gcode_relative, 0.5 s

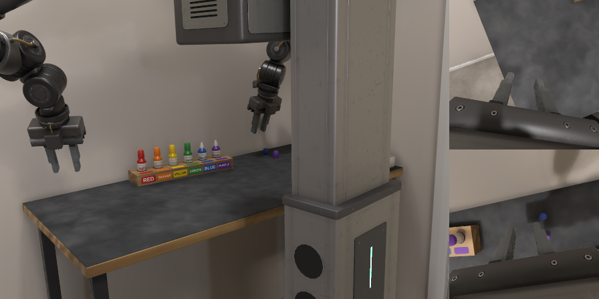R 543 -470 106, 36 -3 -93, -10 -100 0, 32. L 450 274 148, 29 -24 -93, -63 -78 0, 38. Base. Camera -593 719 425, 72 -65 -23, -68 -74 -4

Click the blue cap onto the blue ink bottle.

T1 G91 G1 X2.5 Y-37.1 Z-32.8 A0.1 B0.1 C-0.8 S32.4
